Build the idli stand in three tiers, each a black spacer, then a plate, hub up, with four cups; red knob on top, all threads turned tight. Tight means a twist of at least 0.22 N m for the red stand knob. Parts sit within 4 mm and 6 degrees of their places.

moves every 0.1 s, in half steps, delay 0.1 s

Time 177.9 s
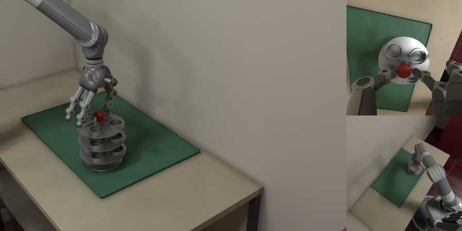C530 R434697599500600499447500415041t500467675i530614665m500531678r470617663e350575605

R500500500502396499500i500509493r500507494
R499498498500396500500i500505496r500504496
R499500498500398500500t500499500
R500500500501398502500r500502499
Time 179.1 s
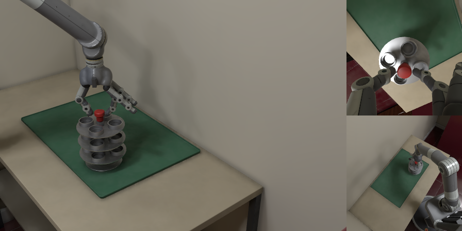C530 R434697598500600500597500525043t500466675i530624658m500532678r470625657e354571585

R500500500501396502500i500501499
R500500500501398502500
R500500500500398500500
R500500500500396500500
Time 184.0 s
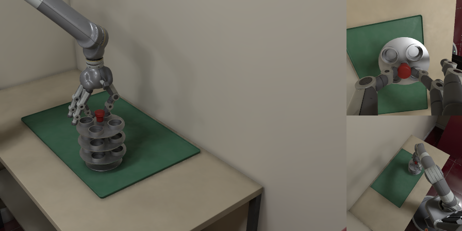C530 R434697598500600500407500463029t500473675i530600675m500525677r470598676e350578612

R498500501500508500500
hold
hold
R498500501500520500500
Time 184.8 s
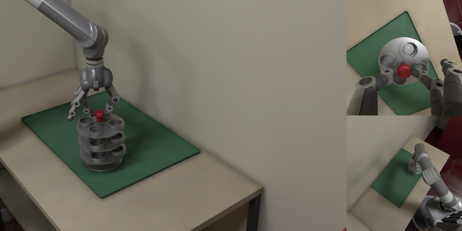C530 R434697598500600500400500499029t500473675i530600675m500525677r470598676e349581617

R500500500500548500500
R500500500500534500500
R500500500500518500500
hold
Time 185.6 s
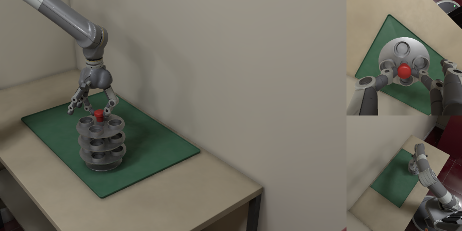C530 R434697598500600500405500531029t500473675i530600675m500525677r470598676e349583621

R500500500500510500500t500507498m500488497r500500499e499512517
R500500500500508500500t500499500m500501500r500501500e498516523
Rt500498500m500502500r500501500e498510515
R500500500500480500500t500497500m500503500
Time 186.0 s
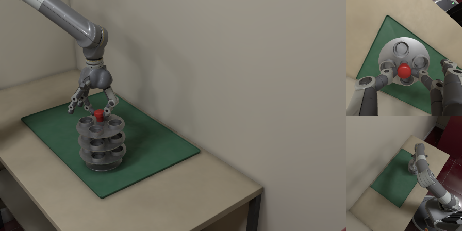C530 R434697598500600500407500536032t500471675i530600675m500526678r470599675e349585624

R500500500500454500500t500497500m500503500
R500500500500426500500t500497500
R500500500500406500500i500506497m500503500r500506497
R500500500500398500500i500514491r500516491
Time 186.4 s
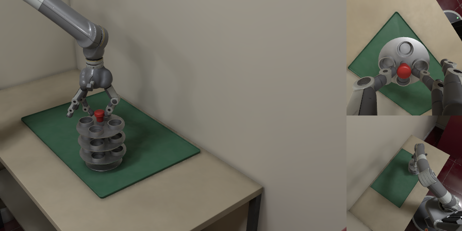C530 R434697599500600500400500494039t500468675i530600675m500530678r470598675e349581617

R500498500500398500500t500499500i500513491m500502500r500520487
R500498500500398500500i500511492r500515489
R500500500500398500500i500513490r500509493
R499500498500396500500t500499500i500511492r500509492
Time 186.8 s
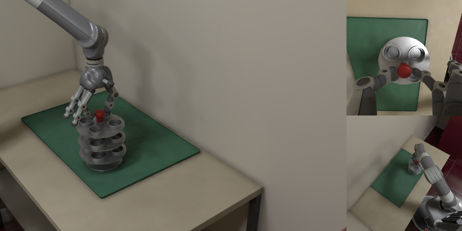C530 R434697599500600500434500425042t500467675i530615665m500532678r470616665e350576608

R499498498502396499500r500509492
R500498500502398499500i500503497r500505496
R500500500500398500500r500505496
R500500500500398500500i500503497
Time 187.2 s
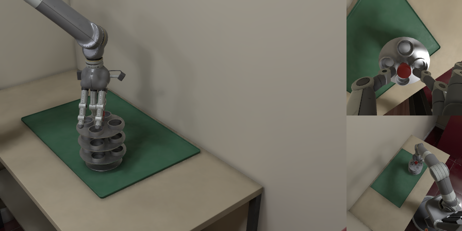C530 R434697598500600500508500400042t500466675i530622659m500532678r470622659e351573600

R500500500500398500500i500504496
R499500498500396500500
R500500500501396502500r500502498
R500500500500398500500i500503497
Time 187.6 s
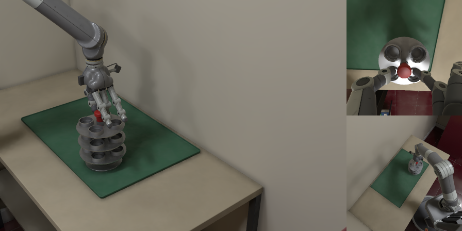C530 R434697598500600500577500436043t500466675i530622660m500532678r470623658e353572593

R500500500500398500500
R498498501500398500500
R500498500500398500500
R500500500500398500500i500503497
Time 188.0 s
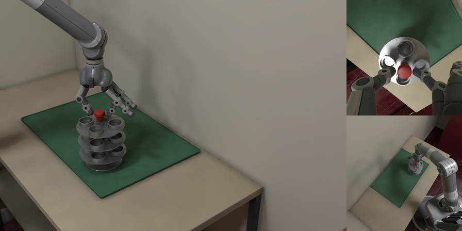C530 R434697599500600500600500509043t500466675i530621660m500532678r470623659e354571586

R499500498500396500500
R499500498500396500500
R500500500500398500500i500503497
R500500500498398501500
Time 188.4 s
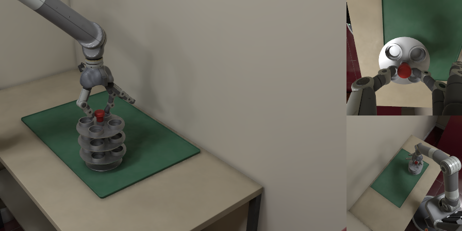C530 R434697598500600500563500578043t500466675i530620661m500532678r470623659e355571581

R500500500498398501500i500503497
R500500500501398502500i500503497
R500500500501400502500i500503497
R500500500500412500500i500503497
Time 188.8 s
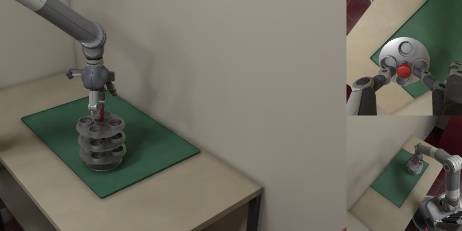C530 R434697598500600500490500599043t500466675i530618663m500532678r470623659e356572575

R500500500500428500500
R500500500500448500500
R502500499500468500500
R500500500500484500500
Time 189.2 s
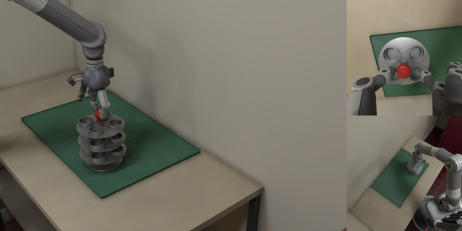C530 R434697598500600500444500583043t500466675i530616665m500532678r470623659e357572572

hold
hold
hold
R500500500500494500500t500504500i500509492m500495500r500502498
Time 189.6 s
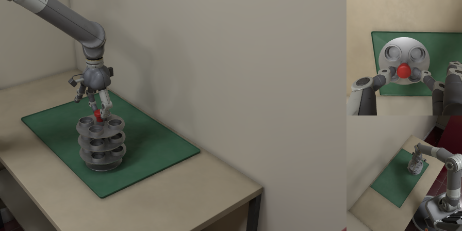C530 R434697598500600500440500580043t500466675i530616665m500532678r470623659e357572572

R500498500500488500500
R500498500500488500500m500495500
Rt500504501m500495500
R499500498500514500500m500495500
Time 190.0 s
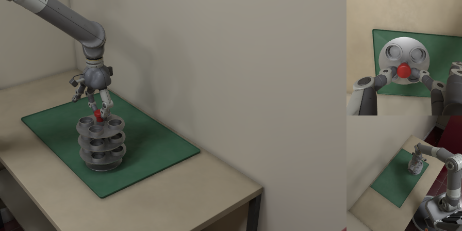C530 R434697599500600500434500575034t500470675i530620661m500527678r470622659e357572572

R499502498500536500500t500499500m500499500
R500502500500560500500t500510497i500503498m500483494r500501499
R500502500500580500500t500521492i500499501m500467485r500497502
R502500499500592500500t500529487i500495504m500456477r500494505
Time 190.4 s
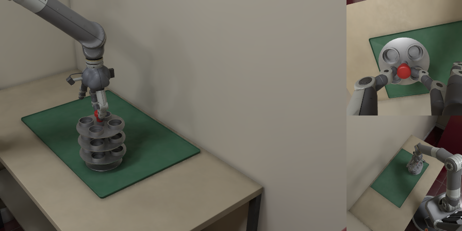C530 R434697599500600500472500596030t500471675i530621660m500525678r470620661e356572574

R502500499500600500500t500528488i500491507r500492506
R502500499499604498500t500529488i500492506r500494504
R502500499499604498500t500528488i500492506m500456478r500496503e492498531
R501500498500602500500i500492505r500499500
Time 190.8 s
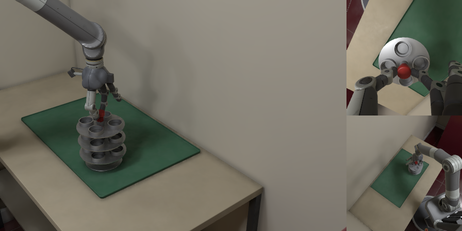C530 R434697599500600500547500588029t500472675i530612667m500525677r470607671e355571580

R501500498500604500500
R501500498500604500500
R499500498500602500500i500496502r500495503
R499500498498604501500i500495503r500492505
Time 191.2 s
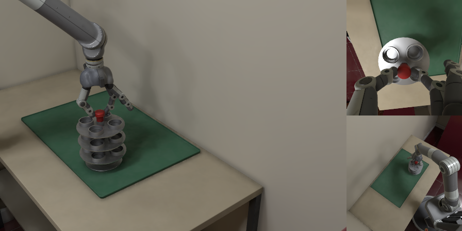C530 R434697599500600501596500528029t500472675i530605672m500524677r470607670e354571586

R499500496498604501500
R499500496500604500500i500496502r500496502
R497500497500604500500
R497500497501604502500
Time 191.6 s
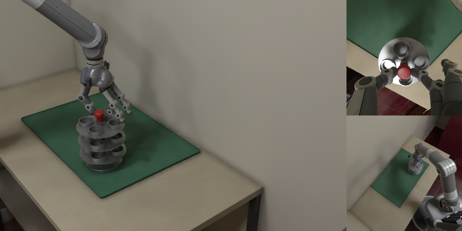C530 R434697599500600500587500451029t500472675i530599675m500525677r470600675e353572592

R498500499501604502500i500498501r500498501
R498500499500604500500
R496500499500604500500
R496500499500604500500
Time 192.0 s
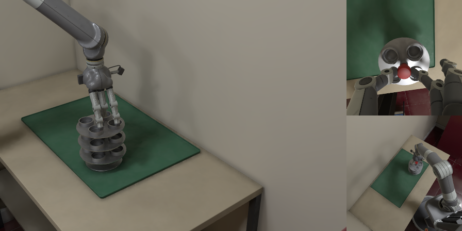C530 R434697598501600500526500403029t500472675i530598675m500524677r470598675e352573598

R496500499501602502500e493510542
R496500501501602502500
R496500501500604500500
R496500501500604500500
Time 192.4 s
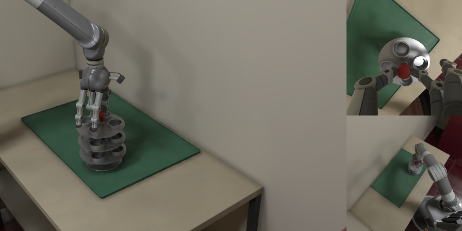C530 R434697598500600500449500414029t500472675i530598675m500524677r470598675e351576607

R496500501500600500500
R499500502500584500500
R499502502500564500500
R499502502500542500500
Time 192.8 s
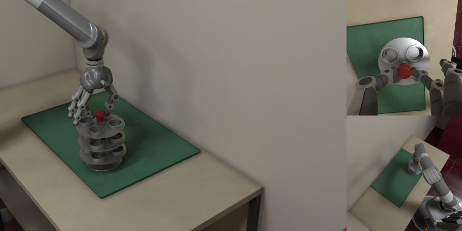C530 R434697598500600500408500462029t500472675i530598675m500524677r470598675e350579615

R499500502500522500500
hold
hold
R499502502502522499500
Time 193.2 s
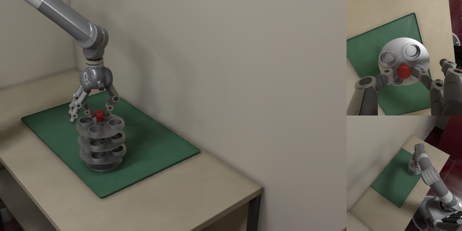C530 R434697598500600499404500471029t500472675i530598675m500524677r470598675e349580616

R499502502502544499500
R499502502500550500500
R499502502500550500500
R501502502500552500500
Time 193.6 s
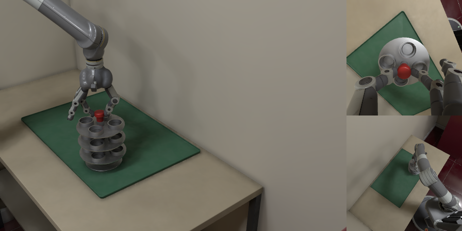C530 R434697598500600500400500507029t500472675i530598675m500524677r470598675e349583621

R501502502500550500500
R501502502500534500500
R501502502500518500500
R501502502500508500500
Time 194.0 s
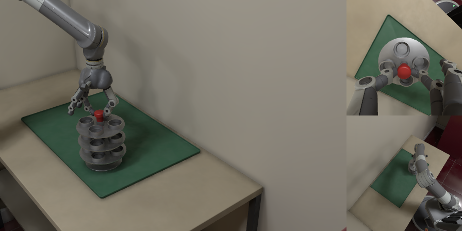C530 R434697598500600500406500534029t500472675i530598675m500524677r470598675e349586624

hold
hold
R501502502500504500500t500515495m500477491
R501502502500510500500t500499500m500499500e498510513
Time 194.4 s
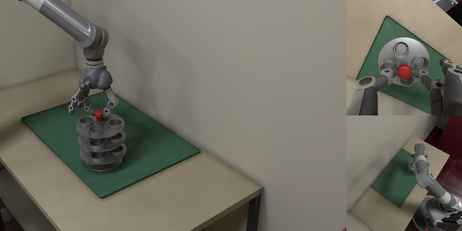C530 R434697598500600500407500537029t500472675i530598675m500525677r470598675e349586625

R501502502499508498500t500498500m500501500e497514520
R501502502500500500500t500497500m500502500e498512515
R501502502500478500500t500497500m500503500
R500502500500452500500t500497500m500503500
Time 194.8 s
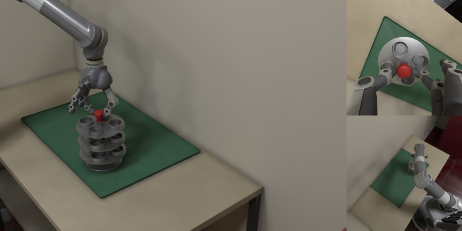C530 R434698599500600500406500535036t500469675i530598675m500528678r470598675e349588627

R499500498500428500500
R499498498500410500500t500499500i500510494m500503500r500510494
R500498500500402500500t500499500i500516490r500516491
R500500500500402500500i500516490m500502500r500516490
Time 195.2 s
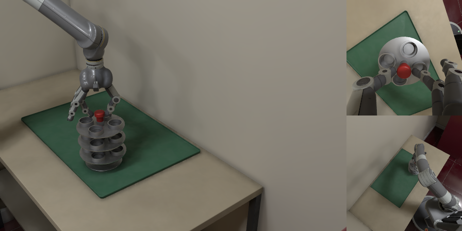C530 R434698599500600500404500472041t500467675i530606671m500531678r470606671e349582619

R499500498500402500500i500516489r500514490
R499498498500402500500i500512491r500510492
R500498500500400500500i500508493r500509493
R500500500500402500500i500504496r500506495
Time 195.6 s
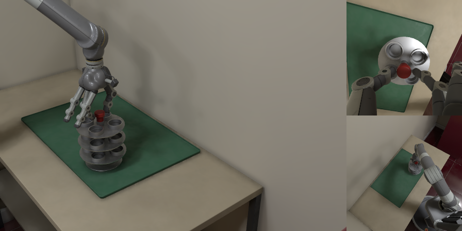C530 R434697598500600500450500413042t500466675i530622659m500532678r470622660e350577609

R500500500501402502500
R500498500501402502500
R500498500502402499500i500501499
R500498500502402499500
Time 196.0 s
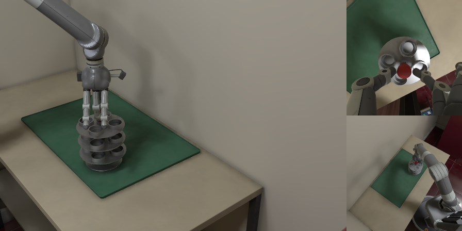C530 R434697599500600500523500403042t500466675i530624657m500532678r470624657e351574601

R499500498500402500500
R500500500500402500500
R500500500500402500500
R499500498500402500500
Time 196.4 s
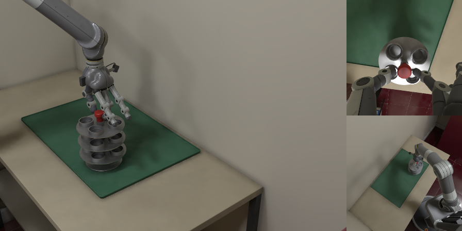C530 R434697599500600500584500445042t500466675i530624657m500532678r470624657e352572594

R500500500500402500500
R500498500500402500500
R500498500501402502500
R499500498501404502500
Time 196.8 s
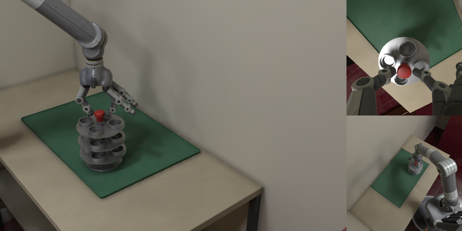C530 R434697599500600500598500518042t500466675i530624657m500532678r470624657e354572588

R500500500500416500500
R500500500500430500500
R500500500500450500500
R500500500500468500500
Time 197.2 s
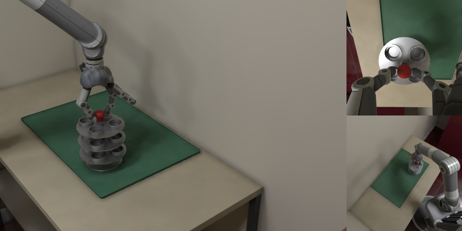C530 R434697598500600500575500566042t500466675i530624657m500532678r470624657e354571584

R500500500500484500500
hold
R500500500500500500500
hold
Rt500503500m500496500
R500500500500494500500t500504500
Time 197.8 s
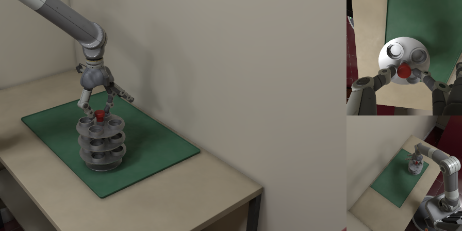C530 R434697599500600500570500572042t500466675i530624657m500532678r470624657e354571583

R500500500500488500500m500495500
R499500498500488500500t500504500m500495500
Rm500495500
R500498500500514500500t500504501m500501500
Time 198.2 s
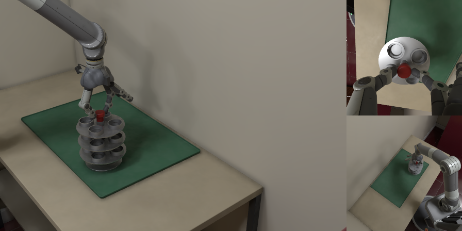C530 R434697598500600500564500577034t500470675i530624657m500528678r470624657e355571583

R500500500500536500500t500504499i500499501m500491497
R498502501500558500500t500515495i500496504m500474490r500497503
R498502501500578500500t500525489i500493506m500459480r500493506
R498502501500590500500t500528488i500492506m500456478r500491508
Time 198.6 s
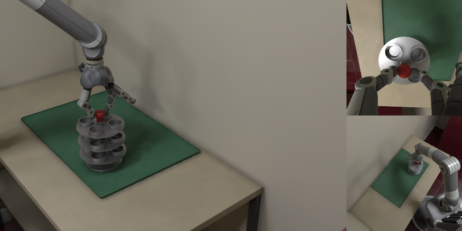C530 R434697598500600500586500551030t500472675i530623659m500526677r470623659e354571586

R498504501500594500500t500528488i500492506m500456478r500492506
R500504500500596500500i500492506r500491506
R500506500500596500500i500492505r500494504e497506534
R500506500500594500500i500492505r500498501
